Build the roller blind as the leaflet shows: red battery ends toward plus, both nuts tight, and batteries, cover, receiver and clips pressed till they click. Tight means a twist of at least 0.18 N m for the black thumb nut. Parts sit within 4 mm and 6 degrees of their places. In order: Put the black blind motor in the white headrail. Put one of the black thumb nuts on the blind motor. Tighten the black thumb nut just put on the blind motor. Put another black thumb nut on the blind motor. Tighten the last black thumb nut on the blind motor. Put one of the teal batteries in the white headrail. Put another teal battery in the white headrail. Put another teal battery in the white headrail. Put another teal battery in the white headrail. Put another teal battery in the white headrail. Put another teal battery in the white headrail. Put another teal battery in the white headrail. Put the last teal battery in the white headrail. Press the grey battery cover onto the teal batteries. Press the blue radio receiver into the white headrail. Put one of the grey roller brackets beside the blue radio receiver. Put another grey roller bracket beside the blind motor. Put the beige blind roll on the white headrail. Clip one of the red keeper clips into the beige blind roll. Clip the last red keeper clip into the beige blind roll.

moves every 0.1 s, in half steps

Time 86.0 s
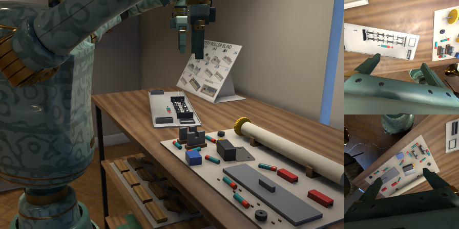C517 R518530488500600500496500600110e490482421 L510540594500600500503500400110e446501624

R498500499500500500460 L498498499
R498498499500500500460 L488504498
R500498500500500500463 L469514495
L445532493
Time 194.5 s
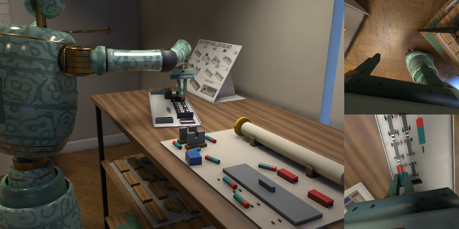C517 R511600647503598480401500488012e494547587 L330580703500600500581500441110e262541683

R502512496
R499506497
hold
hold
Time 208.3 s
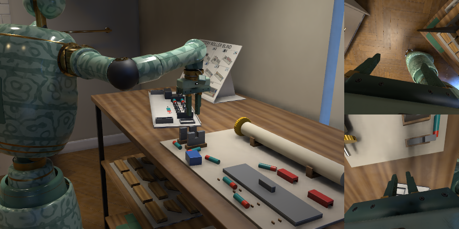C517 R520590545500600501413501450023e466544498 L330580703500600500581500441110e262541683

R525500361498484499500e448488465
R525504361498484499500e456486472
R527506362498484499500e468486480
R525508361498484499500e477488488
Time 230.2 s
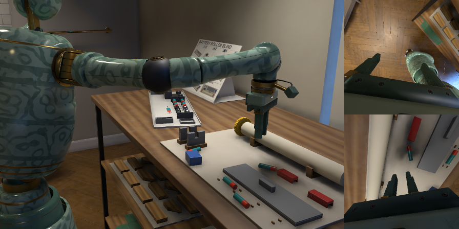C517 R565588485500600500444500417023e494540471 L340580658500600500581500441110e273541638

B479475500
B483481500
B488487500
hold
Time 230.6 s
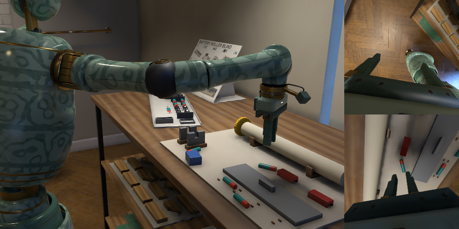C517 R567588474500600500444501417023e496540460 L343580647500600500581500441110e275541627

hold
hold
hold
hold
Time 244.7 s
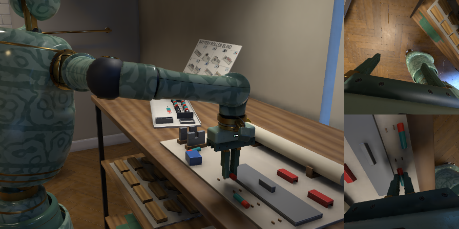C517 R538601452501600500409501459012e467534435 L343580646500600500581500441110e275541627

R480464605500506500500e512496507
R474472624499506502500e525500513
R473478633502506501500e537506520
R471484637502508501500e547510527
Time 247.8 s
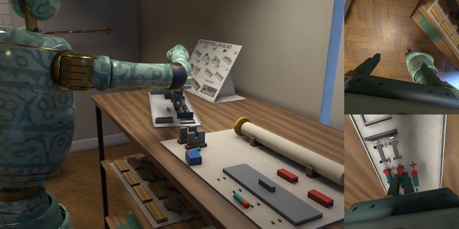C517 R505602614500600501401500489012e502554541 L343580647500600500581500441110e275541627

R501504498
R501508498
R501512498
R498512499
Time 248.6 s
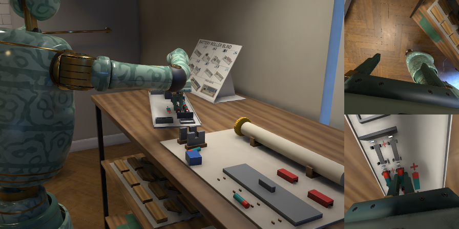C517 R505605614500600502401500489012e502556540 L343580646500600500581500441110e275541627

R501516498
R501514498
R501506498
R501498498
R501496498
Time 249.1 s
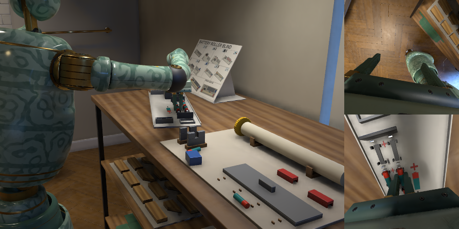C517 R505605614500600502401500489012e502556540 L343580647500600500581500441110e275541627

hold
hold
R501496498500500500510
hold
hold
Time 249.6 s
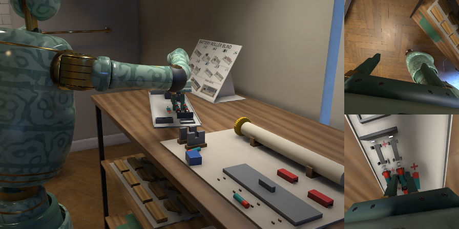C517 R505605613500600501401500489022e502556540 L343580647500600500581500441110e275541627

hold
R498488499
R499466497
R504452475
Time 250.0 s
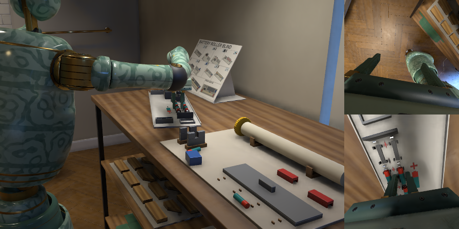C517 R505602613500600501401500488022e502554540 L343580647500600500581500441110e275541627

R512454440500498500500
R520462404500496500500
R524472379500494500500
R526480364497494501500
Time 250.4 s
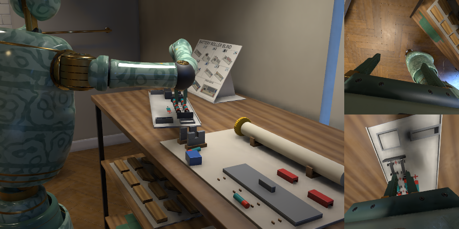C517 R509594596500600502401501486022e509550523 L343580647500600500581500441110e275541627

R528484356497494501500
R526488355499494502500
R527490353499494502500
R528492356497492501500
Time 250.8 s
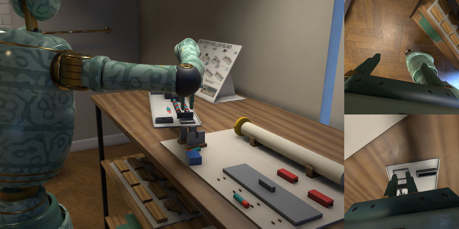C517 R515591567500600502402501482022e510548494 L343580647500600500581500441110e275541627

R528494356497492501500
R526496355497494501500
R527498353497494501500
R528498356497494501500
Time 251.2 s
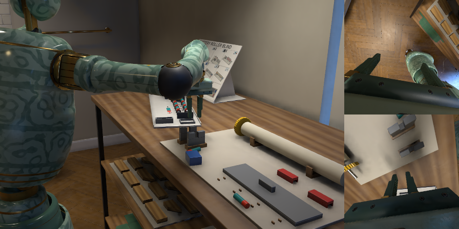C517 R520590537500600501403500477022e501543467 L343580647500600500581500441110e275541627

R528500356500494500500
R528500356500494500500e421472407
R528502356498494499500e420478420
R527502358497494501500e427478438
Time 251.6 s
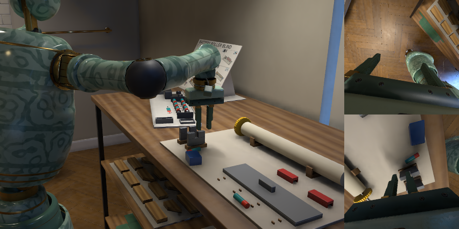C517 R526591507500600502404501472022e484537447 L343580646500600500581500441110e275541627

R529504359497494501500e430478449
R529504359498494499500e438480460
R529506359498494499500e445484468
R527506358498494499500e456488476
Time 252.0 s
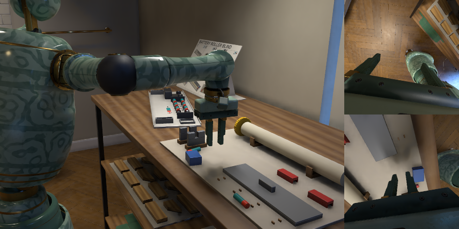C517 R532592478500600501405500468022e471533438 L343580647500600500581500441110e275541627

R527508358500494500500e466490484
R528510360498494499500e482494490
R529514361498494499500e495500497
R527516374498494499500e505504503
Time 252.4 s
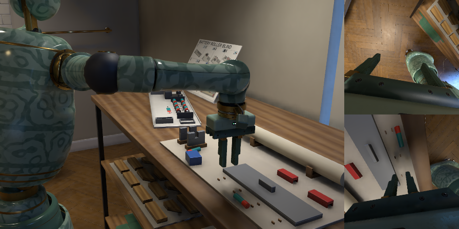C517 R538594449500600501407500463022e466532435 L343580647500600500581500441110e275541627

R522518392498496499500e515508506
R517518418498496499500e517512507
R513520446
R508516473
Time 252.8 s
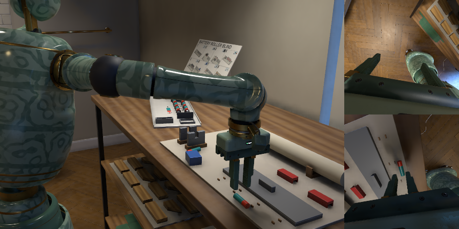C517 R541598431500600502408500461022e469534437 L343580646500600500581500441110e275541627

R505508491
R501502498
hold
hold
hold
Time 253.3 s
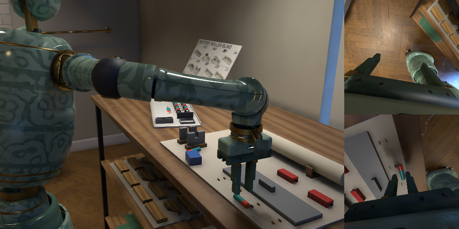C517 R542599429500600501408500461022e470534437 L343580647500600500581500441110e275541627

hold
hold
R500518500500498500500
R500534500
R500536500
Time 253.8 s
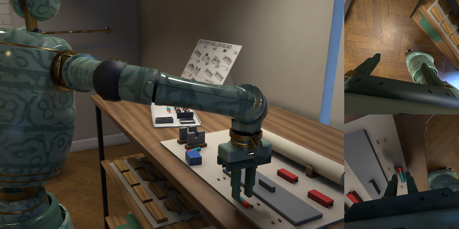C517 R542604429500600501408500460022e470536437 L343580647500600500581500441110e275541627

R500528500
R500516500
hold
hold
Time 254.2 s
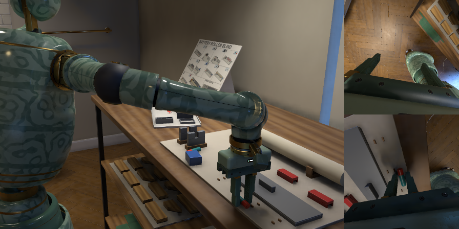C517 R542607430500600501408500460022e471538437 L343580647500600500581500441110e275541627

R500498500500500500477
hold
hold
hold
hold
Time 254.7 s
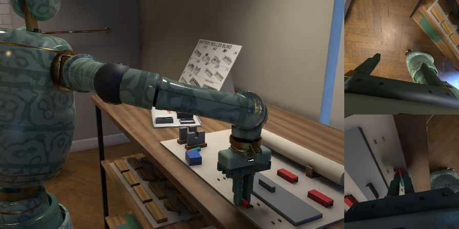C517 R542607430500600501408500460012e471537437 L343580647500600500581500441110e275541627

hold
R498478504
R497456514
R491448543500502500500
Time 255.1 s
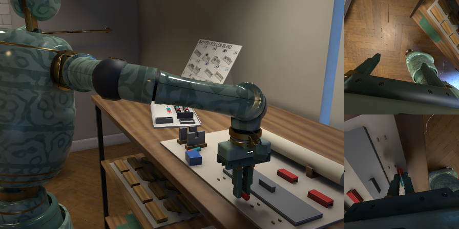C517 R542601432500600500408500460012e470535437 L343580646500600500581500441110e275541627

R488452577500504500500e483480493
R483460611500506500500e487486495
R480468630500506500500e496488500
R477476640502506501500e511496506
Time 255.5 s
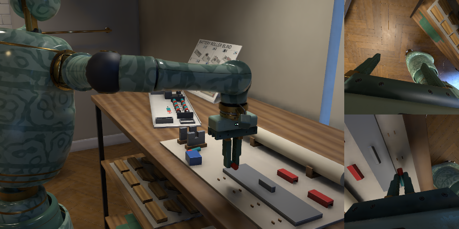C517 R538593455501600499407501464012e467531436 L343580647500600500581500441110e275541627

R478482642502508501500e524506511
R478486645502508501500
R478490645502508501500
R477492647502508501500
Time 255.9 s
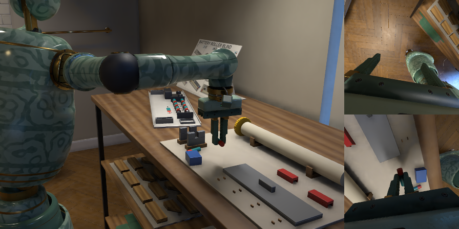C517 R533591485501600500405501469012e474532439 L343580647500600500581500441110e275541627

R478494645502508501500
R477496644502506501500e571528554
R477498644502506501500
R478500645502506501500
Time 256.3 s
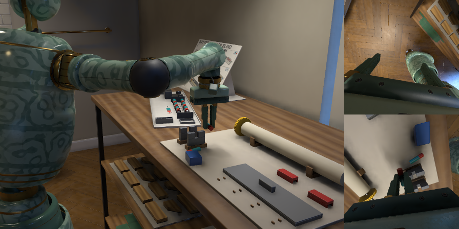C517 R529590515500600500403500474012e488537451 L343580647500600500581500441110e275541627

R478502645502508501500
R478502642502508501500
R478502642502508501500
R478504642501506498500
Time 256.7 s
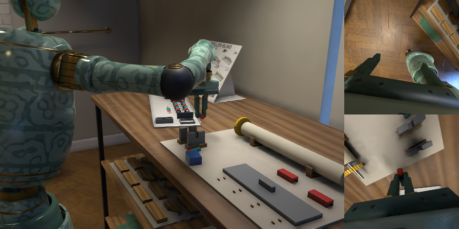C517 R524590545499600500402499480012e504545472 L343580647500600500581500441110e275541627

R478506642501506498500e542524632
R479508643501506498500
R480510642503508499500
R479514639503508499500
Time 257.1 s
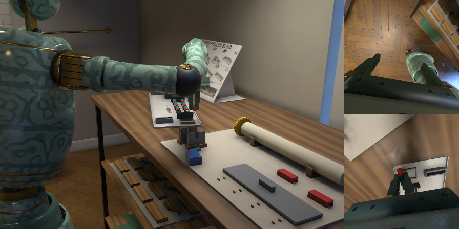C517 R520592575500600500401500485012e511549500 L343580647500600500581500441110e275541627

R479518632503506499500
R483522616501504498500
R486528593501504498500
R494532553
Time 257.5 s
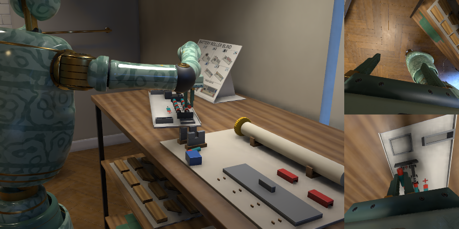C517 R516597598500600500401500488012e508552524 L343580647500600500581500441110e275541627

R498534520
R502520501
hold
R501500498
hold
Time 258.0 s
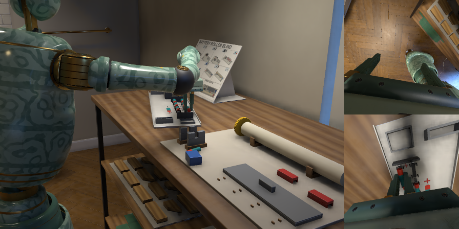C517 R516601599500600500401500489012e507555526 L343580647500600500581500441110e275541627

hold
hold
hold
R501504498
R501510498
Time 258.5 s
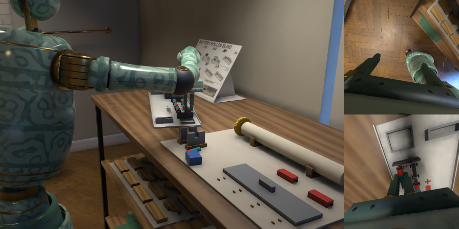C517 R516602598500600500401500488012e507555526 L343580647500600500581500441110e275541627

R500512500
R500512500
R498514499
R499516497
